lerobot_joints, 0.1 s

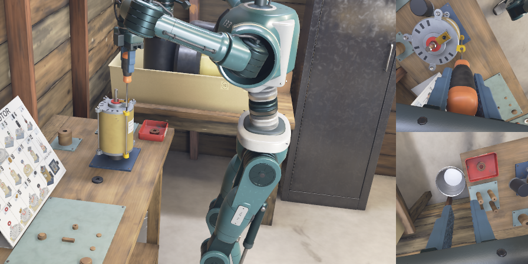R joints 117 71 -102 118 104 -98 47, 374 -311 384, 0 -1 -100, 0 100 -1, 25. L joints 112 22 -102 98 109 -84 117, 431 48 371, 0 1 -100, -69 72 0, 29. Torso joints 484. Base. Camera 61 1607 921, 7 -90 -43, -99 -11 7
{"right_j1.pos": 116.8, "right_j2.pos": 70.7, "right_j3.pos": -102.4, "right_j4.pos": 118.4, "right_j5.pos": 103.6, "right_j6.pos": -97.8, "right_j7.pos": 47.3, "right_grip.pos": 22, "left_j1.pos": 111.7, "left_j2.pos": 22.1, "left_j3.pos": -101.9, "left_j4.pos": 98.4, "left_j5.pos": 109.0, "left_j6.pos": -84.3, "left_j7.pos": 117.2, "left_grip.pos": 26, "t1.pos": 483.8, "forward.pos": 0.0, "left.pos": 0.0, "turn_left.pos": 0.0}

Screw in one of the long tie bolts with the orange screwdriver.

{"right_j1.pos": 116.7, "right_j2.pos": 70.6, "right_j3.pos": -102.4, "right_j4.pos": 118.2, "right_j5.pos": 103.6, "right_j6.pos": -97.8, "right_j7.pos": 47.2, "right_grip.pos": 22, "left_j1.pos": 110.0, "left_j2.pos": 22.3, "left_j3.pos": -100.7, "left_j4.pos": 98.6, "left_j5.pos": 107.5, "left_j6.pos": -84.8, "left_j7.pos": 106.7, "left_grip.pos": 1, "t1.pos": 483.6, "forward.pos": 0.0, "left.pos": 0.1, "turn_left.pos": 0.0}
